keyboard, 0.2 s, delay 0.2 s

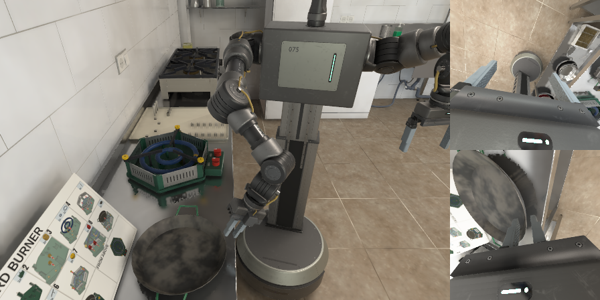R 14 713 607, -49 87 -12, 84 50 22, 24. L 539 406 640, 0 100 0, -99 0 -12, 110. Base. Camera 790, -1 54 84, 100 1 0

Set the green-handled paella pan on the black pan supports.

R> a13 f17 s1
